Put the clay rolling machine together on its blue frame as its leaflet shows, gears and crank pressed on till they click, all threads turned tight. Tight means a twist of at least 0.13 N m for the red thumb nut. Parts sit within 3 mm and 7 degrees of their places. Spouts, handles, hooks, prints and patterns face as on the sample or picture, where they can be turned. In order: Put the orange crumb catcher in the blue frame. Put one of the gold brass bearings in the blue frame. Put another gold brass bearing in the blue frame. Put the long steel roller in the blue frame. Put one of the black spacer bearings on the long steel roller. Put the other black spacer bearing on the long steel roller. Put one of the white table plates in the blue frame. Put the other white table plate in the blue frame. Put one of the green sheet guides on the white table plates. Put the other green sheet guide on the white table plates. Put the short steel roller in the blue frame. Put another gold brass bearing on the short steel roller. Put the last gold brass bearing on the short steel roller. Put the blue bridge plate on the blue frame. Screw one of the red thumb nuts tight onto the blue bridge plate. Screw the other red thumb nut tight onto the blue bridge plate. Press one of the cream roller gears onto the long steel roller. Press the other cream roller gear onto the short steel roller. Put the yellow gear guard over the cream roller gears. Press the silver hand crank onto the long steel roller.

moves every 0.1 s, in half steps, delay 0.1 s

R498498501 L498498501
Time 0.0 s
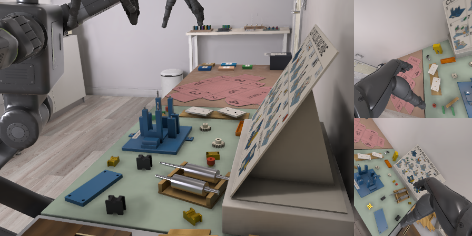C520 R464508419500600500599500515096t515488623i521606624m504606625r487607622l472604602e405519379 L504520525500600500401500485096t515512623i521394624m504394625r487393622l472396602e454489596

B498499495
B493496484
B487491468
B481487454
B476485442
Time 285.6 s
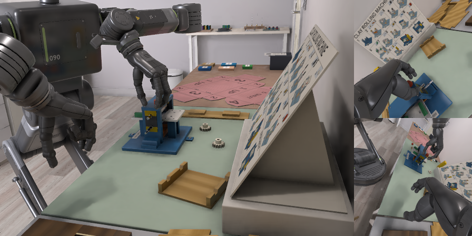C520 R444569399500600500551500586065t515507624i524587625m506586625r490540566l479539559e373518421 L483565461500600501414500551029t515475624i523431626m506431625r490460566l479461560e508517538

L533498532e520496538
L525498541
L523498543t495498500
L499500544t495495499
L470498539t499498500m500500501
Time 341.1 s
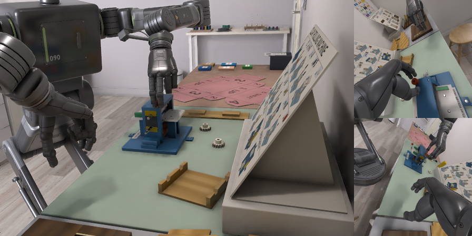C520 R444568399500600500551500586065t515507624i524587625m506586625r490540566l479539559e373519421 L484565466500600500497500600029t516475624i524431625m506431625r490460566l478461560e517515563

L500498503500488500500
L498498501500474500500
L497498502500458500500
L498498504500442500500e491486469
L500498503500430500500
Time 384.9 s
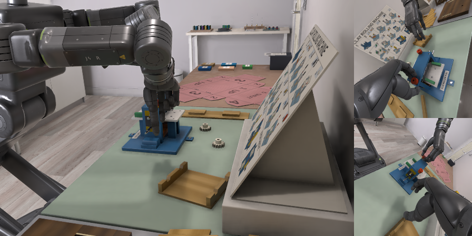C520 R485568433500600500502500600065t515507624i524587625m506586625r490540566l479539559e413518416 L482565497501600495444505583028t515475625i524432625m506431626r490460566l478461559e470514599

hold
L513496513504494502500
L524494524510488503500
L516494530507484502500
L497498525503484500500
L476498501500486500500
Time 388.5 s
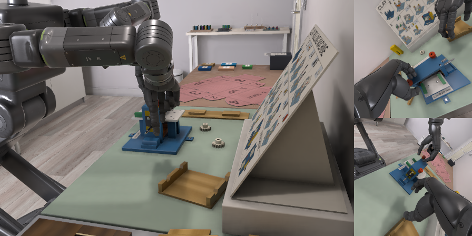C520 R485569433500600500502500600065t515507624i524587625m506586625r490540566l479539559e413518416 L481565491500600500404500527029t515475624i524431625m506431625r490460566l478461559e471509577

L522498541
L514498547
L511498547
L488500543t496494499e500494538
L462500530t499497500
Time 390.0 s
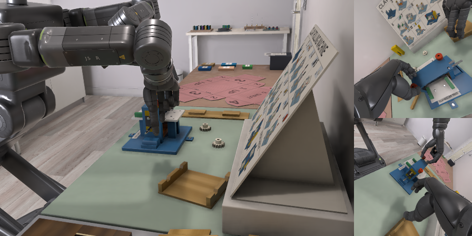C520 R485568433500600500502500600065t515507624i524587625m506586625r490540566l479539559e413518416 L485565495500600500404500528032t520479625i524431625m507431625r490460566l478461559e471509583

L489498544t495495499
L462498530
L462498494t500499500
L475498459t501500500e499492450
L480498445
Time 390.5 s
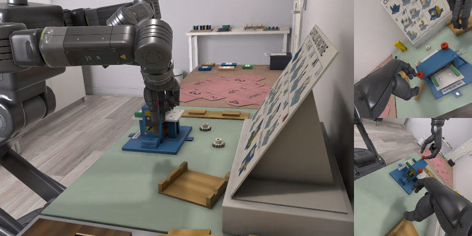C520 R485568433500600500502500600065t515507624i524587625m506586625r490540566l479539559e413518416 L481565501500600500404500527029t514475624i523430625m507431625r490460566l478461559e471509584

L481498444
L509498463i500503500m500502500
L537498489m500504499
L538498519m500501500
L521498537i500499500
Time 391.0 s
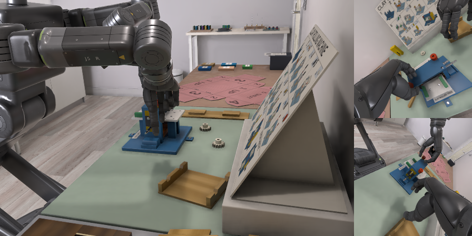C520 R485568433500600500502500600065t515507624i524587625m506586625r490540566l479539559e413518416 L484565491500600500404500527028t515475624i524432625m507431625r490460566l478461559e471510579

L505498529
Lt495499500
Lt493496500
hold
Lt495494499
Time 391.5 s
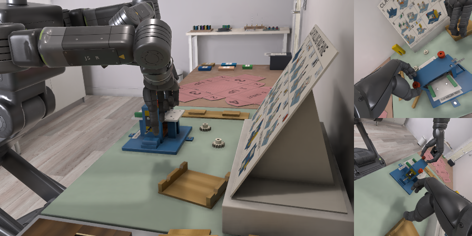C520 R485568433500600500502500600065t515507624i524587625m506586625r490540566l479539559e413518416 L485565496500600500404500528033t516479625i524431625m507432625r490460566l478461559e471510582

L505498509t496493499
L510498525t497492498
L505500539e500496536
L481500540t500494499e499492531
L460496524t502501500
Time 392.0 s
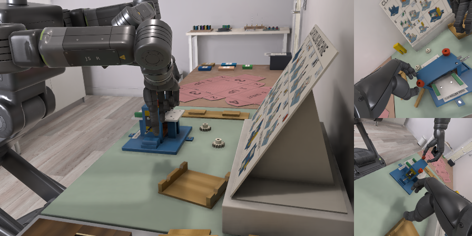C520 R486569433500600500502500600065t515507624i524587625m506586625r490540566l479539559e413518416 L486565501500600500404500527026t512472623i524431625m507432625r490460566l478461559e471509588

L464496487t503503501
L475496456
L480498442i500501500
L485500446i501505499
L514500466t500501500m500503499
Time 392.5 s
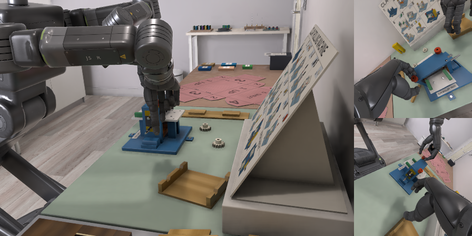C520 R486569433500600500502500600065t515507624i524587625m506586625r490540566l479539559e413519416 L479565494500600500404500527031t515475624i524430626m506428626r490460566l478461559e471509577

L540498496i500501500e500500503
L535498526
L519498544
L513498549
L509498547t495497499
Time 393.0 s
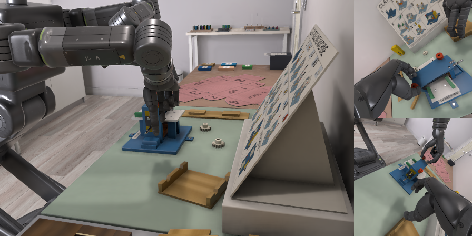C520 R485568433500600500502500600065t515507624i524587625m506586625r490540566l479539559e413518416 L485565496500600500404500528033t519479625i524431625m506431625r490460566l478461559e471510584

L484498541t496495499
L459498522t499498500
L463498486e500494477
L475498456t501500500e499494450
L480498442e497498438
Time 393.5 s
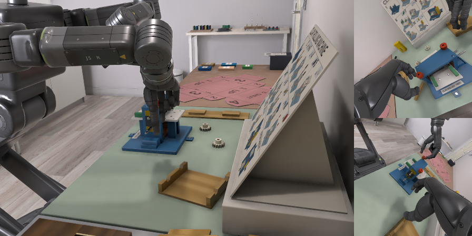C520 R485568433500600500502500600065t515507624i524587625m506586625r490540566l479539559e413518416 L481565501500600500404500527030t514475624i523429626m506431625r490460566l478461559e471509584

L485498446
L513498464
L538498493
L536498523
L521498542
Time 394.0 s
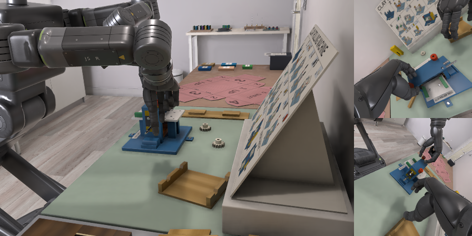C520 R485568432500600500502500600065t515507624i524587625m506586625r490540566l479539559e413518416 L484565492500600500404500527028t515475624i524431626m506431625r490460566l478461559e471510579

L513498549t499500500
L510498545t493499500e501496540
L495498527t491496499e499494518
L476500501e499496493
L475500481t500499500
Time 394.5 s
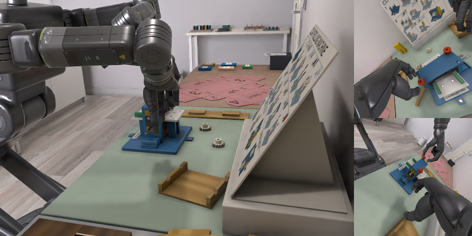C520 R486568433500600500502500600065t515507624i524587625m506586625r490540566l479539559e413518416 L485565500500600500404500527029t514475624i524431626m506431625r490460566l478461559e471509586

L486502478
L494498489
L497498500
hold
hold
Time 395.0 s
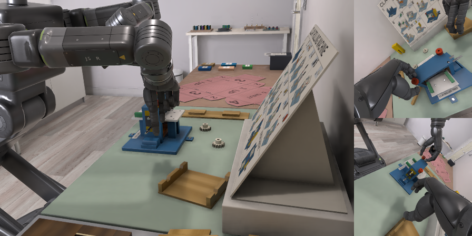C520 R485568433500600500502500600065t515507624i524587625m506586625r490540566l479539559e413518416 L482565497500600500404500527028t514475624i524431626m506431625r490460566l478461559e471509582

Lt501496500i500504500m500504500
Lt500495500i500506500m500505500
L500498503
Lt500496500i500506500m500505500
Lt500496500i500506500m500505500
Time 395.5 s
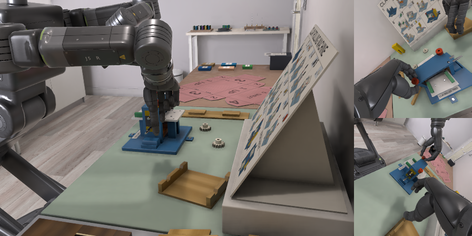C520 R485568433500600500502500600065t515507624i524587625m506586625r490540566l479539559e413518416 L482565497500600500404500527019t515470624i524436626m506436625r490460566l478461559e471509582

Lt500496500i500501500m500505500
L498498501500506500500t500501500m500505500
L498498501500536500500m500505500
L500498503500570500500t501490497i499509498m500503498r500500499
L498498504498586501500t502481495i498512497m500505497r500500497l501500497e498510565
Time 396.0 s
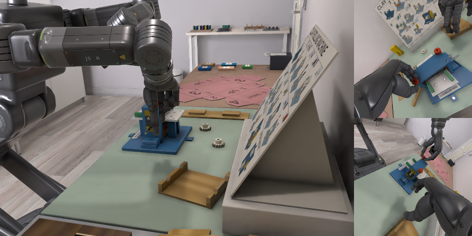C520 R485568433500600500502500600065t515507624i524587625m506586625r490540566l479539559e413518416 L483565497500600501410500544015t515470625i524437626m506442626r490460566l478461559e471511589

L497498502498588501500t501484495i498510497m500505497
L497498500499584498500t500483495i498512496m500506497r500500497
L497498500499580498500t500481493i498516495m499508496r500500497l501499497
L497496500497554500500t501478492i498517494m499509496r500500497
Lt501475490i497518493m499510495r500500497
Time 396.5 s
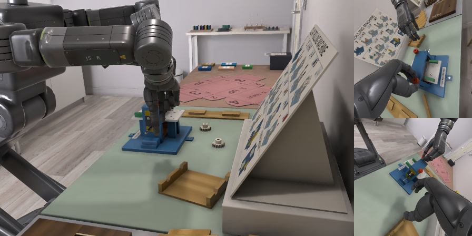C520 R486569433500600500502500600065t515507624i524587625m506586625r490540566l479539559e413518416 L483565497500600500466500594011t516466624i525438626m506443624r490460562l479461555e470514599

L496496501500506500500t502473489i496518493r500500497l500500498
Lm500507496l500500498
Lr500499497
L496496501500502500500
L496498501500526500500l500499499
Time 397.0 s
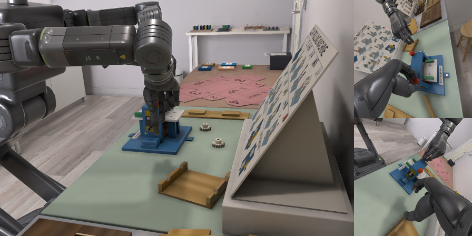C520 R486568433500600500502500600065t515507624i524587625m506586625r490540566l479539559e413518416 L483565497500600499471501596009t515466624i524439626m505445624r490460558l479460552e470515599

L496498501502558499500
L496498501502578499500r499499499
L496498501500584500500
L496498501501586502500t502474489i496519492m500506497r499499499l500499499e505526445
L494498502500586500500
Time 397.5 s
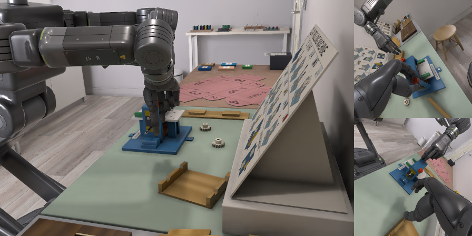C520 R486569433500600500502500600065t515507624i524587625m506586625r490540566l479539559e413518416 L483565496500600499530501595009t515466624i524438626m505445624r490458557l479459551e471522591

L494496502500562500500
hold
L494496505502506499500
hold
Lt499476490i499518493m500505497r500499500
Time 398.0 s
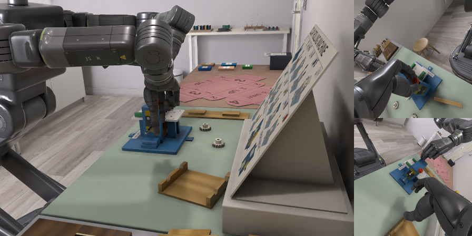C520 R486568433500600500502500600065t515507624i524587625m506586625r490540566l479539559e413518416 L483565496500600499561501579010t516466624i522438626m505445624r490458556l478458551e472524585

Lt499489497i500508498m500502499
Lt500501500i499500500m500499500r500501500
L495498504i499499500r500501500
L495498504t500501500i499498500m500499500
Lt500501500i500498500m500498500
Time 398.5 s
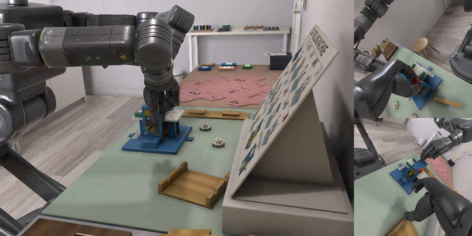C520 R485568433500600500502500600065t515507624i524587625m506586625r490540566l479539559e413518416 L483565496500600499561501579014t516469625i522436626m505443624r490459556l478458551e472524585

Lt500503500i500496500m500496500
Lt500507499i501494499m501488500r500500503l501502502
Lt499507499i501496499m501487500r500501503l500502505
Lt499504500m501491501r500501507
Lt499501500i501500500m501498501
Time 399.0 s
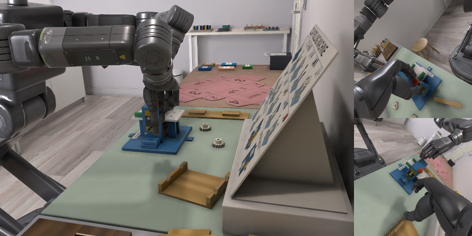C520 R485568433500600500502500600065t515507624i524587625m506586625r490540566l479539559e413519416 L482565496500600500561500579030t516476624i523431625m505431624r490459559l478460554e472524585

Lt500499500l500499503
Lt500499500r500500502
Lr500500502l501500502
Lr500500502
Ll501500501
L500498503500492500500r500500501l500500501
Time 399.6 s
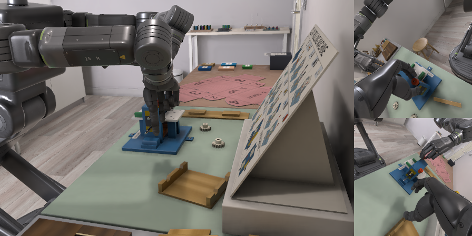C520 R485568433500600500502500600065t515507624i524587625m506586625r490540566l479539559e413519416 L483565496500600500561500579030t515475624i523431625m506431625r490460565l479460558e472524585

L500498503500478500500
L498498504500460500500l500501501
L498498504500444500500e497482545
L498496504500430500500
L497496502499422498500
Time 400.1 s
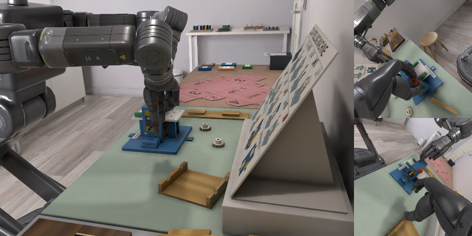C520 R486568433500600500502500600065t515507624i524587625m506586625r490540566l479539559e413518416 L483565496500600500530500595030t515475624i523431625m506431625r490460566l478461559e471520594

L497498502497420500500
L497498502498422501500
L497498502501422502500
L498496501500420500500
L498496501498418501500e501472472
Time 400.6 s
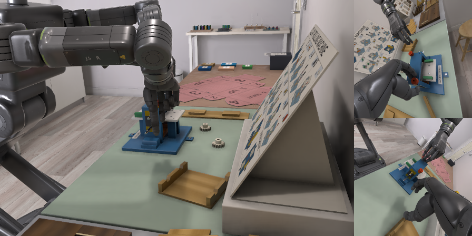C520 R485568433500600500502500600065t515507624i524587625m506586625r490540566l479539559e413518416 L482565497500600501458500591030t515475624i523431625m506431625r490460566l478461559e470511597

L498498501498418501500
L498498501500422500500
L498498501500428500500
L498496501500442500500
L498498501500458500500e498490458
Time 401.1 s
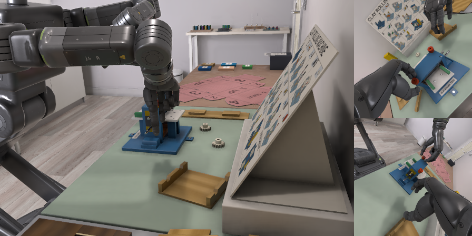C520 R485568433500600500502500600065t515507624i524587625m506586625r490540566l479539559e413518416 L482565497500600500409500542030t515475624i523431625m506431625r490460566l478461559e471508585

L498498504500476500500
L498498504
L500498503500498500500
hold
L498498501i500501500
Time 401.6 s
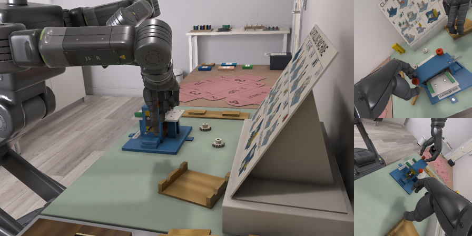C520 R485568433500600500502500600065t515507624i524587625m506586625r490540566l479539559e413518416 L482565497500600500404500527030t515475624i523431625m506431625r490460566l478461559e470506582

Lt500496500i500505500m500505500
Li500505500
Lt500496500i500506500m500505500
Lt500496500i500506500m500505500
Lt500496500i500506500m500505500
Lt500496500i500501500m500505500
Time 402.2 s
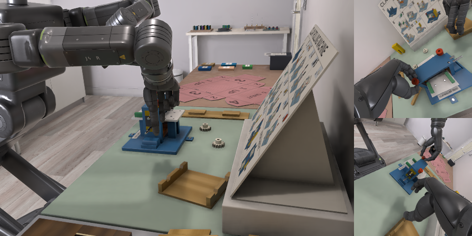C520 R485568433500600500502500600065t515507624i524587625m506586625r490540566l479539559e413518416 L482565497500600500404500527017t515470624i524438626m506438625r490460566l478461559e470506582

Lt500501500m500505500
L498498504500524500500t500499500i500503499m500501500
L500498503500558500500t501488496i499510497m500505497r500500499l501500499
L500498503500580500500t501480493i498513496m499508495r500500497l501500497
L497498502500588500500t501477491i497514495m499509495e498512555
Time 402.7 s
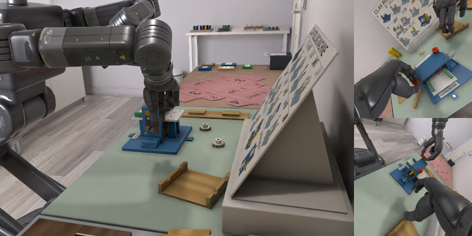C520 R485569433500600500502500600065t515507624i524587625m506586625r490540566l479539559e413518416 L483565497500600500415500553013t516468624i524439626m506442625r490460566l479461559e471508591

L498498501500586500500t500480493m500507497r500500497l501500497
L498496501497582500500t499479492i497516494r500500497l501499498
L498496501497566500500t499475490i497519493m500507497l501499498
L497496500499534498500t498475490r500500497l500500498
L496496501500510500500t497475490l500500498
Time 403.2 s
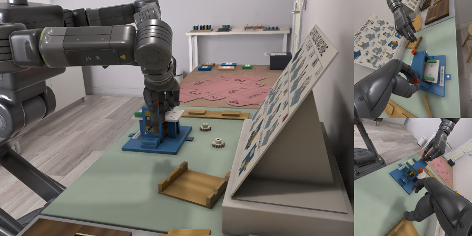C520 R486569433500600500502500600065t515507624i524587625m506586625r490540566l479539559e413518416 L483565497500600500469500595010t519467624i523438626m506445624r490460561l479460555e470512598

Lr500499497l500500498
hold
L496496501500514500500t496475490r500499498l500499498
L496498501500546500500
L497498500500570500500t495475490r500499498
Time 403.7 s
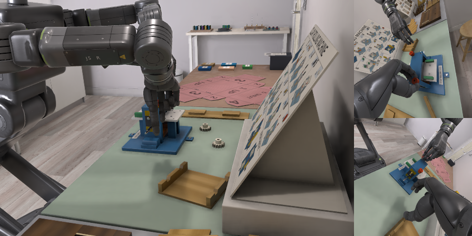C520 R486568433500600500502500600065t515507624i524587625m506586625r490540566l479539559e413518416 L483565497500600500478500598010t519466624i523438626m505445624r490459558l479460552e470514598

L497498500500582500500
L496498501500586500500
L496498501500588500500t494476489m501505497r499498499l500499500e505524438
L496496501500576500500
L494496502499544498500
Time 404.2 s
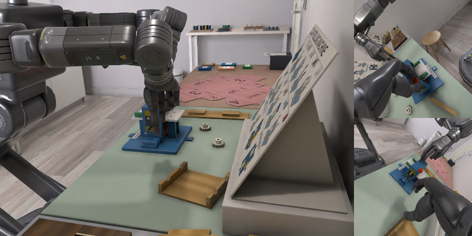C520 R486569433500600500502500600065t515507624i524587625m506586625r490540566l479539559e413518416 L483565496499600500551501586010t519466624i523438626m506445624r490457556l478459551e472522586

hold
Lt493475490m500505498
hold
Lt495484494i499513496m500503499
Lt499496499i500503499m500501499
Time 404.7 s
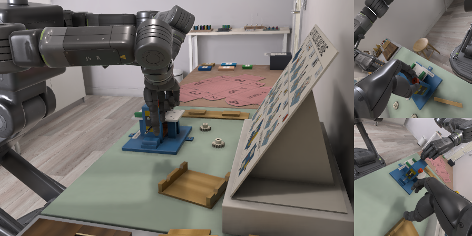C520 R486568433500600500502500600065t515507624i524587625m506586625r490540566l479539559e413518416 L483565496500600499561501579010t518467624i523439626m506445624r490457556l478458551e472523585

Lt501500500i500499500m500499500
Lt500501500i499498500m500498500
Lt499501500i499498500m500497500
Lt499502500i499497500m500497500
Lt498506499i500494499m501489500r500501502l500501501
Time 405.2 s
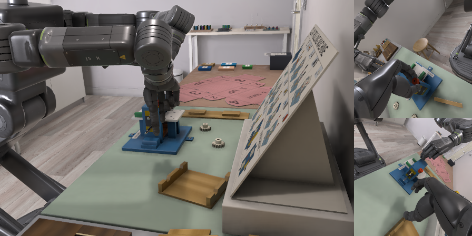C520 R486568433500600500502500600065t515507624i524587625m506586625r490540566l479539559e413518416 L483565496500600499561501579016t519470624i523436626m505442624r490457556l478458551e472523585

L497498505502500499500t497508499m501487500r501503503l500500503
Lt497506500m501490501r500501505l500501504
Lt498501501i501499500m500496501r500501503
Lm500500501r500499505l501502505
Lt499498500r500501505l501502503
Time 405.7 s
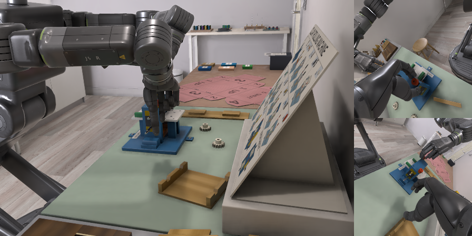C520 R485569433500600500502500600065t515507624i524587625m506586625r490540566l479539559e413518416 L483565496500600500561500579031t516476624i524431625m506430625r490459561l478460556e472522585

Lm500501500r500501505l501501503
Ll500500502
hold
L500498503500496500500
L500498503500484500500
L500498503500470500500
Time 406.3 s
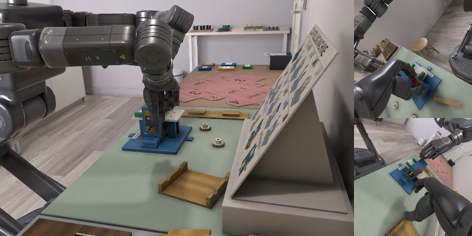C520 R485568433500600500502500600065t515507624i524587625m506586625r490540566l479539559e413518416 L483565496500600500559500581029t515475624i524431625m506431625r490460566l478461559e472522586

L500498503500452500500
L497496502500436500500e497476545
L497496502500426500500
L497496502499422498500
L497498502500420500500
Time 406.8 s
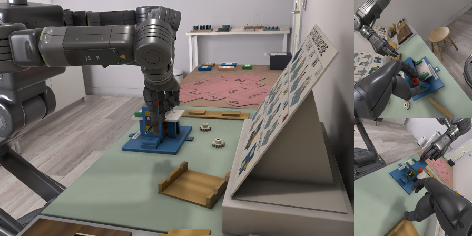C520 R485568433500600500502500600065t515507624i524587625m506586625r490540566l479539559e413518416 L483565496500600501509499600029t515475624i524431625m506431625r490460566l478461559e471515597

L497498502498422501500
L498498504498420501500e499486496
L498498501500418500500
L498498501500418500500
L498496501499420498500
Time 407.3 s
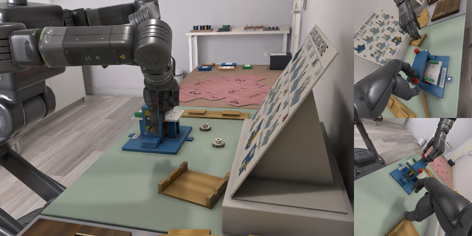C520 R485568433500600500502500600065t515507624i524587625m506586625r490540566l479539559e413518416 L482565497500600500438500579029t515475624i524431625m506431625r490460566l478461559e470510594

L498498501500426500500
L498498501500436500500
L500496503500450500500e499490457
L500496503500466500500
L498498504500484500500
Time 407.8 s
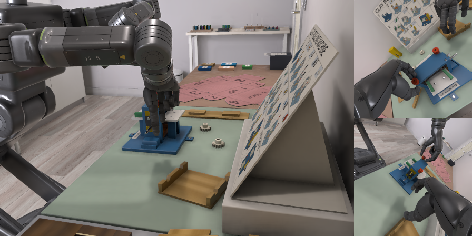C520 R485569433500600500502500600065t515507624i524587625m506586625r490540566l479539559e413519416 L483565497500600500405500531029t515475624i524431625m506431625r490460566l478461559e471508583

hold
hold
hold
Lt500498500i500504500m500503500
L498498501t500496500i500505500m500505500
Li500505500
